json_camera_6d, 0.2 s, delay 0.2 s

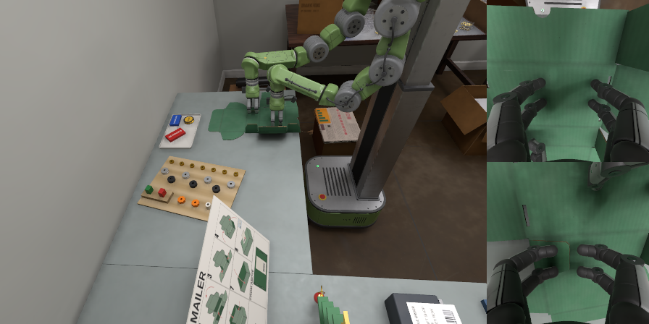R 53 -266 1380, 7 77 63, -9 64 -77, 26, tips 18 -21 130, 18 21 131, -18 21 130, -18 -22 131. L 164 -205 1311, 7 67 74, -7 74 -67, 69, tips 19 43 146, 18 -42 147, -18 -43 147, -18 43 147. Base. Camera 852, -8 -68 -73
{"right": {"position": [0.053, -0.266, 1.380], "rotation": [0.994, 0.004, -0.108, -0.086, 0.637, -0.766], "gripper": 0.026, "thumb": [0.018, -0.021, 0.130], "index": [0.018, 0.021, 0.131], "middle": [-0.018, 0.021, 0.130], "ring": [-0.018, -0.022, 0.131]}, "left": {"position": [0.164, -0.205, 1.311], "rotation": [0.995, 0.005, -0.101, -0.072, 0.740, -0.668], "gripper": 0.069, "thumb": [0.019, 0.043, 0.146], "index": [0.018, -0.042, 0.147], "middle": [-0.018, -0.043, 0.147], "ring": [-0.018, 0.043, 0.147]}, "base": [0.000, 0.000, 0.000]}

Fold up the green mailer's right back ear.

{"right": {"position": [0.052, -0.268, 1.381], "rotation": [0.994, 0.002, -0.109, -0.086, 0.636, -0.767], "gripper": 0.026, "thumb": [0.018, -0.021, 0.130], "index": [0.018, 0.021, 0.130], "middle": [-0.018, 0.021, 0.130], "ring": [-0.018, -0.021, 0.131]}, "left": {"position": [0.167, -0.196, 1.319], "rotation": [0.994, 0.001, -0.108, -0.073, 0.738, -0.671], "gripper": 0.079, "thumb": [0.019, 0.043, 0.147], "index": [0.018, -0.052, 0.148], "middle": [-0.018, -0.043, 0.146], "ring": [-0.018, 0.040, 0.147]}, "base": [0.000, 0.000, 0.000]}
